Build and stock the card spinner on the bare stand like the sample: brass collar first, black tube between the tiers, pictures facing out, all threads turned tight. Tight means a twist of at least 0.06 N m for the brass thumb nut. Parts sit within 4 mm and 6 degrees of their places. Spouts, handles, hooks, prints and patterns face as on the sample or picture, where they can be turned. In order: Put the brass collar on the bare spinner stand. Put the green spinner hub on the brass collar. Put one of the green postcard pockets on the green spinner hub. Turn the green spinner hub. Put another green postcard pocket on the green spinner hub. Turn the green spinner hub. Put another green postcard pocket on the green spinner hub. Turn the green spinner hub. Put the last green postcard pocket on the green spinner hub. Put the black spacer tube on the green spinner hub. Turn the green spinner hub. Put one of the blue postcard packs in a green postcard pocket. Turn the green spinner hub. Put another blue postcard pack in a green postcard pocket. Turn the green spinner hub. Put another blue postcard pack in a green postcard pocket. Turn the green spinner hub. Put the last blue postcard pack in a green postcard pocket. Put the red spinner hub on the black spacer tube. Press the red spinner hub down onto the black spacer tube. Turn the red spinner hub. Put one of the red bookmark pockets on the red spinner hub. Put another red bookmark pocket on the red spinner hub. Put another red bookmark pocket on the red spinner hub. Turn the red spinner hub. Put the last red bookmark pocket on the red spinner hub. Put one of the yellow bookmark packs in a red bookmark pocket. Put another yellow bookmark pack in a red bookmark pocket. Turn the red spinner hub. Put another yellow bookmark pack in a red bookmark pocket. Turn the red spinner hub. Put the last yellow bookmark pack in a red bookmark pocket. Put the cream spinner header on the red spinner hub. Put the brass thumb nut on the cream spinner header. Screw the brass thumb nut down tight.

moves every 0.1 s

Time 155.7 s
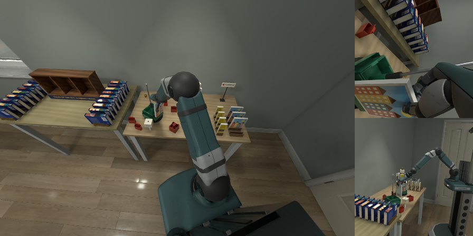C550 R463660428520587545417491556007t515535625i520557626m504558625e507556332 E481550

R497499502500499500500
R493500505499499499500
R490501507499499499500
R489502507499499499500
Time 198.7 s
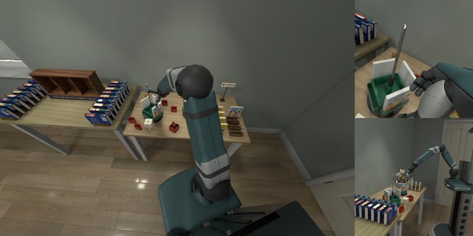C550 R464648413463593492509512599048t515515624i521579625m504578625e513546323 E481550

R493528499488525514500
R493532500488525513500
R493537502488526513500
R495542503489526513500
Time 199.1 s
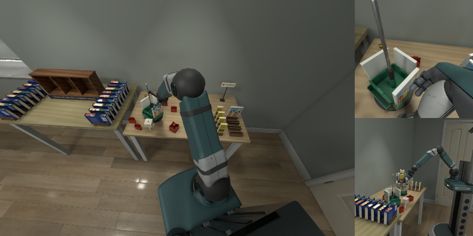C550 R460661413443582493539534585048t515515624i521579625m504578625e509552330 E481550

R497547504489527512500
R500551504489527511500
R503554504490527510500
R505555503491526509500
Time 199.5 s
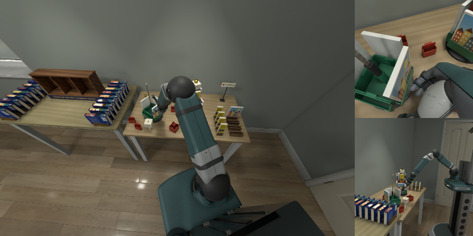C550 R458682415430572506561554558048t515515624i521579625m504578625e504565339 E481550

R503550503493521507500
R499543504495515505500
R491532505497507503500
R488522505
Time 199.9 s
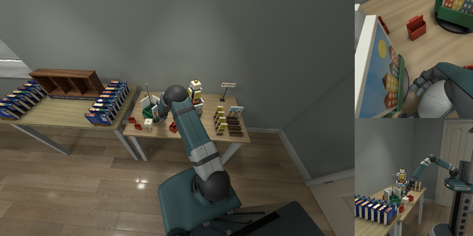C550 R457700417427567516567563539048t515515624i521579625m504578625e500578346 E481550

R500511506500502501500
R515503507500506501500
R526500509499509502500
R529500512499511502500
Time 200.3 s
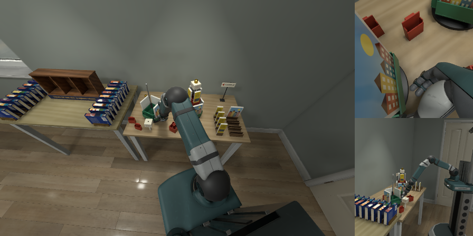C550 R461703420428566521568565533049t514514624i521579625m504578625e502581348 E481550

R528501517499511502500
R526501520499511502500
R522501524499511503500
R518501527499511503500t501501500
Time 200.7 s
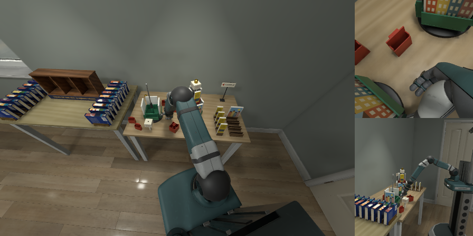C550 R471703429429564531570568521049t514515624i521579625m504578625e507583351 E481550

R513501529499510503500
R509501530500509503500
R504500527500507502500
R503499521500505502500
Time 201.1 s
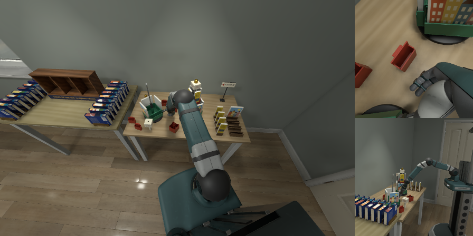C550 R475703441432561540570571511048t515515624i521579625m504578625e509589354 E481550

R507495506500504501500
R513489494
R515487490500502500500
R513489492
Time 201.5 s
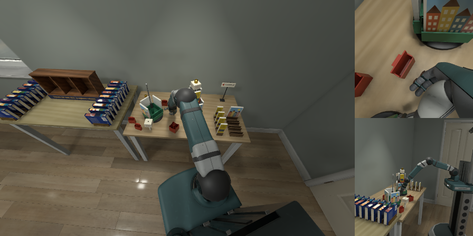C550 R479700441433561543570571508048t515515624i521579625m504578625e511586354 E481550

R508494495
hold
hold
hold
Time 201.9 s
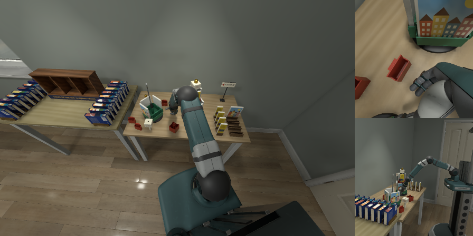C550 R481698440433561543570571508048t515515624i521579625m504578625e512583353 E481550

R499489505500498499500t500510500i500489500m501490500
R500475511501495498500t500504500i500497500m501499500
R501458519503491496500t500503500i500497500m500497500
R503446523504487494500t500504500i500496500m500495500
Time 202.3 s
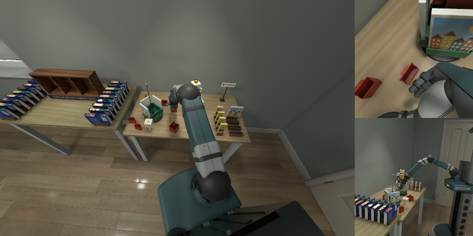C550 R481686445432563538572568516038t515521624i521573625m504574625e513580352 E481550

R507439526505485493500t500504500m500495500
R512438526505485492500t500504500m500496500
R518439526505484491500t500505499i500496499
R523440526506483490500t499500500i500499500m500499500
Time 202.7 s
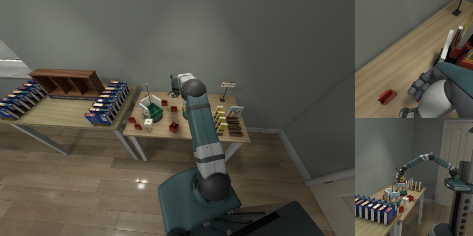C550 R487660456433569528573557538027t515526624i521567625m504568625e518573349 E481550

R530444526506483489500t500505499i500496499m500498499
R537449525506483488500t500499500i500501500m500499500
R545457523506484487500t500499500
R552464522506484486500
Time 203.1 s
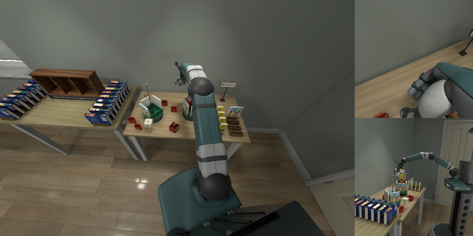C550 R504640466440578518570539560026t515526624i521567625m504567625e525571350 E481550

R557473519506484486500m500501500
R561481517505485485500
R564488514505486485500
R566496511504487485500
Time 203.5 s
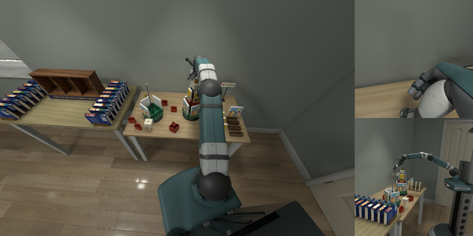C550 R530633473455588513562520576027t515526624i521568625m504568625e535576353 E481550

R566502507503488485500
R566507504503489485500
R566511500502489485500
R566515497501490485500
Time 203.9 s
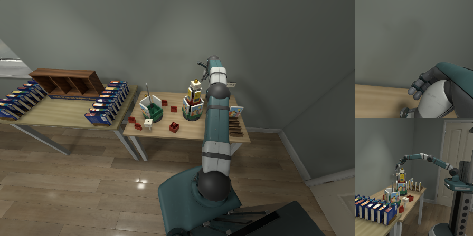C550 R558637474473596510551505586027t515526624i521568625m504568625e545581354 E481550

R565518494501490485500
R563520492501491485500
R562522488500491485500
R561523484499491485500
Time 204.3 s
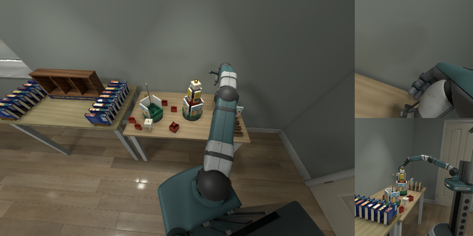C550 R585646470493599508539495592027t515526624i521568625m504568625e555584354 E481550

R559525480499491485500
R557525476498491485500
R554525471498491484500
R551526466497491484500
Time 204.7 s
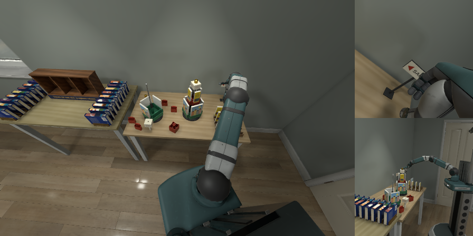C550 R609657460515599507524490596027t515526624i521568625m504568625e564583350 E481550

R547526459496491484500
R541524454496491484500
R531520454496492485500
R521515457496493488500
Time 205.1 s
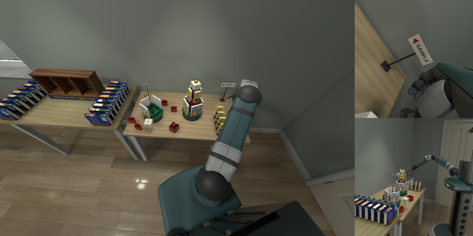C550 R625666442536593505510491599027t515526624i521568625m504568625e569576344 E481550

R513510467496495491500
R507506477498497495500
R503503488499499497500
hold
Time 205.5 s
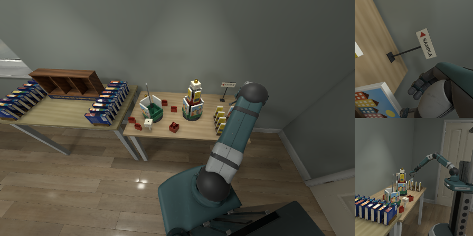C550 R627668434542590504505493600027t515526624i521568625m504568625e571571340 E481550

R501499500499500500500
hold
hold
R500509501
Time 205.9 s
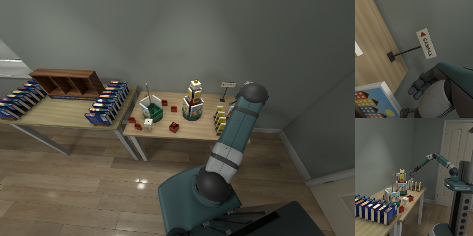C550 R628668434542591504505493600027t515526624i521568625m504568625e571571340 E481550

R500518503
R500523503
R500522502501500500500
R500519500
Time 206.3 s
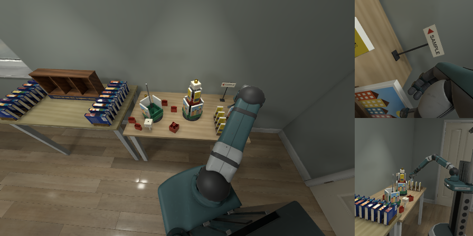C550 R628677435542591504505493600027t515526624i521568625m504568625e572576343 E481550

R500515500
R500509500
hold
hold
hold
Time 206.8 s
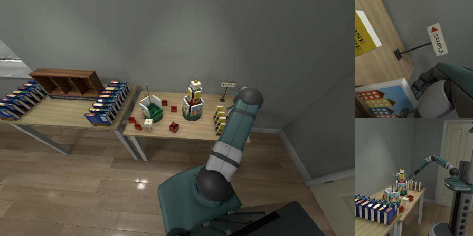C550 R628680435542591504505493600027t515526624i521568625m504568625e573579344 E481550

Rt500504500i500496500m500495500
hold
Rt500504500i500496500m500495500
Rt500504500i500496500m500495500
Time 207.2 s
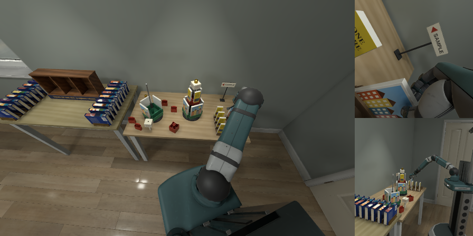C550 R628680435542591504505493600018t515530624i521563625m504563625e573578344 E481550

Ri500496500m500495500
Rt500503500i500496500m500495500
Rt500503500i500496500m500495500
Rt500504500i500496500m500495500
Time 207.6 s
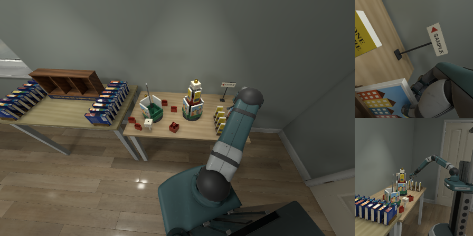C550 R628680435542591504505493600010t515533624i521558625m504557626e573578344 E481550

Rt500499500i500496500m500500499
Ri500495500m500501499
Rt500505499i500499499m500497499
Rt501512497i500496498m500495499
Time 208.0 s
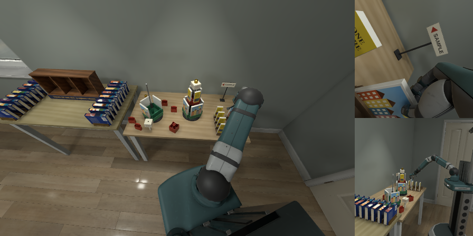C550 R628680435542591504505493600009t515532624i521556625m504557625e573578344 E481550

Rt501517495i500493497m500494498
Rt501517495i500491497m500493498
R500494500m500493497
R500483500
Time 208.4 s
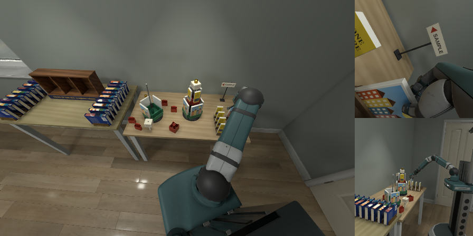C550 R628679434542591504505493600007t515534624i522556625m503556626e573578343 E481550

R499469507
R495457520500498500500m501493497
R489454533500497501500
R482457543500495501500
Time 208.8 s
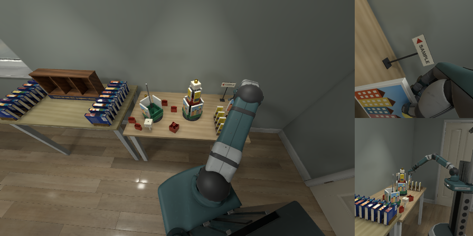C550 R625662444541591505502493600007t516534624i522556625m504556626e570574343 E481550

R474462545500494500500
R467463543501493500500
R460464539501493501500
R454466534501493501500
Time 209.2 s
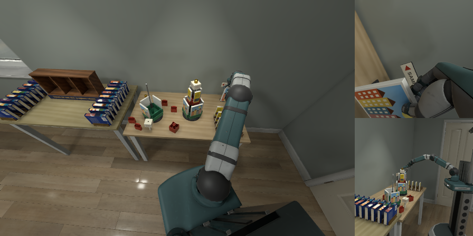C550 R610647462540591510493493599007t516534624i522556625m504556626e564578348 E481550

R449469529500493501500
R445472525500492501500
R442475521501492500500
R439478517501492501500
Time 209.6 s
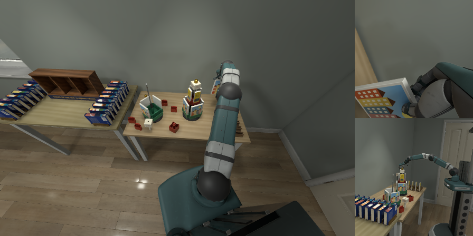C550 R587636471538592515481492598007t516534624i522556625m504556626e555578351 E481550

R438481513500492501500
R436484510500491501500
R435488507500491501500
R433492503500491501500
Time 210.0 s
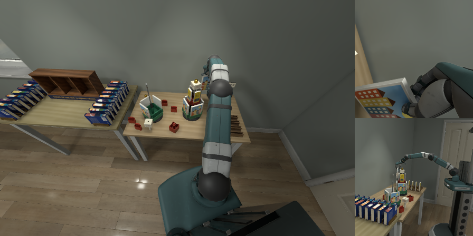C550 R561630475534592519470492595007t516534624i522556625m504556626e545575352 E481550

R433495499500491501500
R433497496500491501500
R434501492500492501500
R435504488500492501500
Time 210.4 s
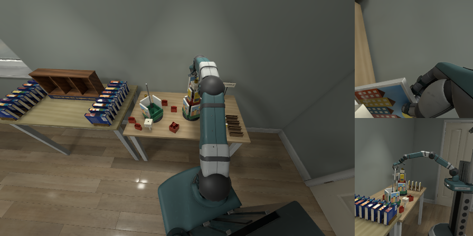C550 R533630473531592523458492590007t516534624i522556625m504556626e534570349 E481550

R435507484500491501500
R436509480500491501500
R438512477500492501500
R440514474500492501500t501515495m501492496
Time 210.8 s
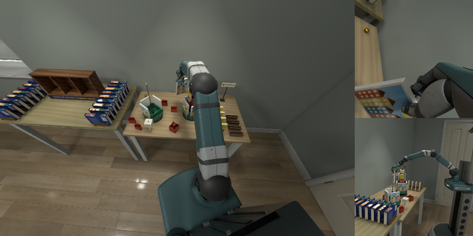C550 R507635464527593527447491584007t516534624i522556625m504556626e525563344 E481550

R442517470499492501500
R445519467499492501500
R448521464499492501500
R450523461500492501500
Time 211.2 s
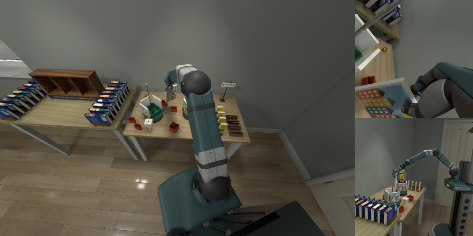C550 R485643450522593529437491577007t516534625i522556625m505556625e517558339 E481550

R452524459500492501500
R455525458499492501500
R460526460499492501500
R467524465499493500500
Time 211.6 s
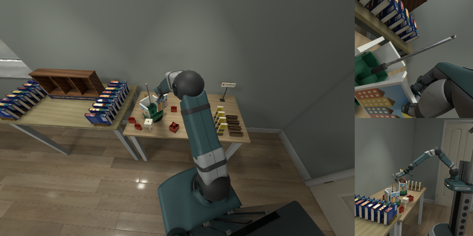C550 R468654433518593531429490570007t516534625i522556625m505556625e511556334 E481550

R475519472499495500500
R483513481499497501500
R489507488500498501500
hold
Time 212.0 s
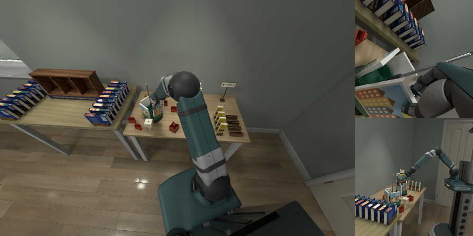C550 R462659426516593532426490566007t516534625i522556625m505556625e507556332 E481550

hold
hold
hold
R495501502500498499500
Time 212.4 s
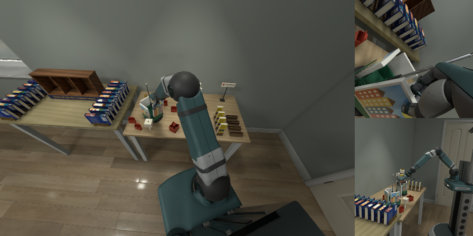C550 R461659426516593532426490566007t516534625i522556625m505556625e507555332 E481550

R490502505500497498500
R488503506500496497500
R488503505500496498500
R492503503
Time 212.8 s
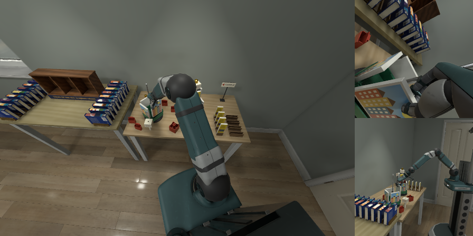C550 R457661428517593533422493562007t516534625i522556625m505556625e505558334 E481550

R497505502
R501504502500500500500
R502502502
R502503501
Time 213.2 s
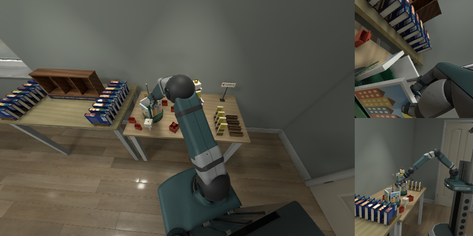C550 R457662429518593533422493562007t516534625i522556625m505556625e504560335 E481550

R501506501
R500505500
hold
hold
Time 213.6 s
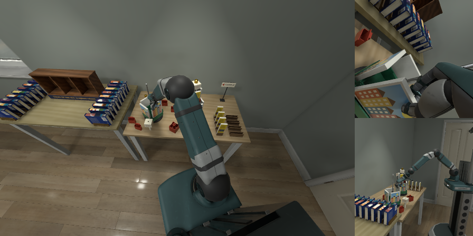C550 R457664429518593533422493562007t516534625i522556625m505556625e504561336 E481550

hold
R500506499501498499500
R500512499502497498500
R499515498502497498500
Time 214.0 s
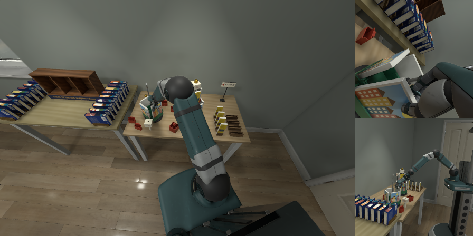C550 R457667429519592535420493560007t516534625i522556625m505556625e503562336 E481550

R499515498502498499500
R500514498502498499500
R500511498
R500506499
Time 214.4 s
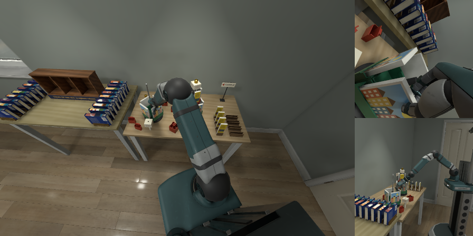C550 R457673429519591537419493558007t516534625i522556625m505555625e502565338 E481550

R500502499
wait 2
Rt500512496i499494497m500494497
Rt500504499i500498499m500498499
Rt500499500i500501500m500501500
Rt500497500i500503500m500503500
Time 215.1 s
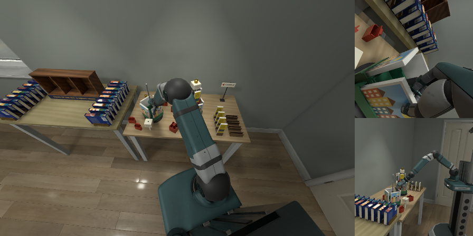C550 R457673429519591537419493558010t516532625i522558625m505557626e502565338 E481550

Rt500495500i500505500m500505500
Rt499493500i500508500m500509500
Rt499497500i500506500
Rt499500500m499504500
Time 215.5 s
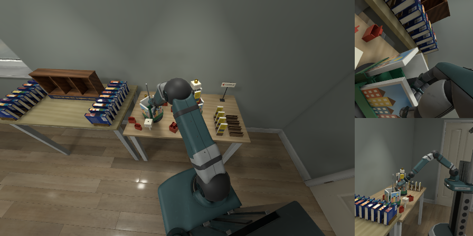C550 R457673428519591537419493558023t516527625i522565625m505565626e502565338 E481550

hold
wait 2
R500499500
R500497500
R500488500
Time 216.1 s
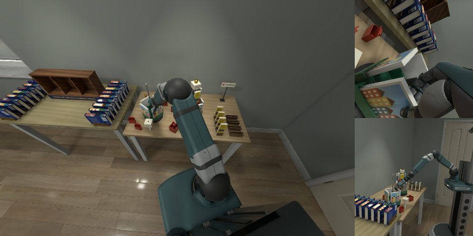C550 R457672428519591537419493558023t515528625i522565625m504566625e502565338 E481550

R501478499500501500500
R507471496498505504500
R514471493497509507500
R515480493497509507500
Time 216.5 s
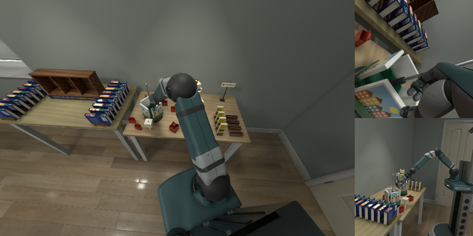C550 R460661426516593533425490565022t515528625i522565625m504566625e505558334 E481550

R511491495497507505500
R506498498498504503500
hold
hold
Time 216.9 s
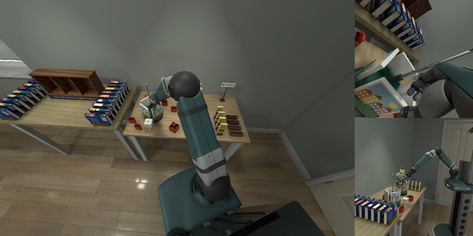C550 R462660425514594530428488569022t515528625i522565625m504566625e507555332 E481550

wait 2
Rt500496501i499506502m500496497
Rt500484502i498519503m501484486
Rt500470500i496531500m502478467
Rt500467497i495531496m502483461
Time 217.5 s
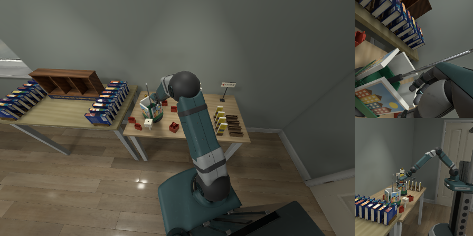C550 R462660425514594530428488569039t515512627i520585628m505548608e507555332 E481550

Rt500475497i496521496m501494470
hold
Rm500500494
Rm500501496
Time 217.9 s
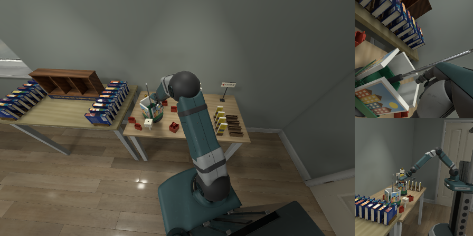C550 R462660425514594530428488569071t515488623i516606624m506542578e507555332 E481550

Rm500501496
hold
hold
R506502495499504503500t500515502i499485502
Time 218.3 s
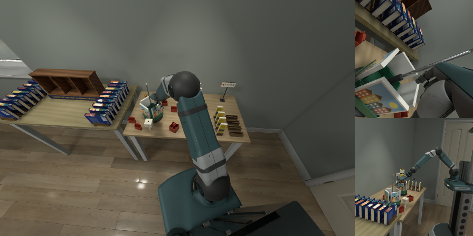C550 R462660425514594530429488569071t515488623i516605624m506543574e507555332 E481550

R514504490497508506500t500517502i499483502
R523508485495514510500t500514501i500486501
R528513483494518514500t500510500i500489500
R529519483494521516500t500511500i500489500
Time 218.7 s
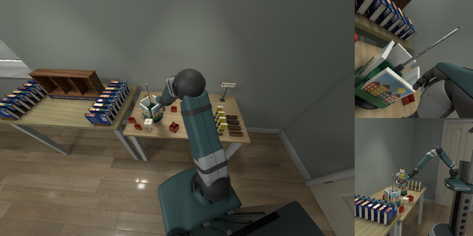C550 R471664419503598521448483584042t515507625i515585626m506543574e511553330 E481550

R530523485494522517500t500511500i500490500
R530525488495522517500t500510500i500489500
R529526489495522517500t500509500i500495500
R528527489495522517500t500498499
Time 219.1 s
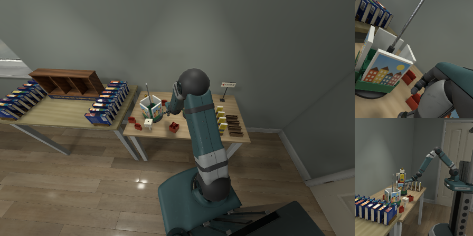C550 R483675413484598515482482597024t515519625i515574626m506543574e514554333 E481550

R529526489495522517500t500503499i500493499m500500499
R530525487495522518500t500503500i500497500m500500501
R529522485496522518500t500506499i500494499m500501500
R529519481497521517500t500502500i500501500m500500501
